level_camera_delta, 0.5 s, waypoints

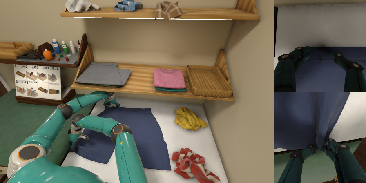R -411 801 499, -36 93 -9, -14 -15 -98, 0, tips 0 -10 146, 12 8 146, -12 4 147. L -215 793 852, -6 93 36, 98 11 -13, 53, tips 0 36 145, 12 -34 146, -12 -35 146. Base. Camera 1601, -1 60 80, 100 1 0

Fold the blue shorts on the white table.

R500502500501500500500t500528483i500478489m500477487 L491500500500500497501t500500500i500499500m500499500 B500500500
